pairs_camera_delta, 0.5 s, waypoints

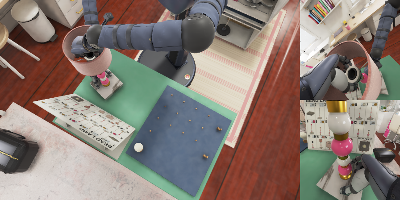R -268 -113 1122, 44 60 67, -64 73 -23, 58, tips 16 -3 124, 15 97 125, 6 43 75, -10 41 66, -22 39 59. L -257 -196 817, 0 30 95, 92 38 -12, 57, tips 15 -11 124, 24 -82 125, 6 -82 125, -10 -40 65, -22 -39 59. Base. Camera 1081, 0 -30 -95

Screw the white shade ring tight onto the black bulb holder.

R: position x=-1 y=+1 z=+13 rotation rx=+0.3 ry=-0.6 rz=+0.2 grip=-15 thumb thumb_x=-10 thumb_y=+6 thumb_z=+0 index index_x=-2 index_y=+0 index_z=+0 middle middle_x=+0 middle_y=+0 middle_z=+0 ring ring_x=+0 ring_y=+0 ring_z=+0 little little_x=+0 little_y=+0 little_z=+0 | L: position x=-1 y=+2 z=+1 rotation rx=+0.1 ry=-9.1 rz=-28.6 grip=+1 thumb thumb_x=+0 thumb_y=+0 thumb_z=+0 index index_x=+0 index_y=+1 index_z=+0 middle middle_x=+0 middle_y=+1 middle_z=+0 ring ring_x=+0 ring_y=-1 ring_z=+1 little little_x=+0 little_y=+0 little_z=+0 | base forward=+0 left=+0 turn_left=+0.0
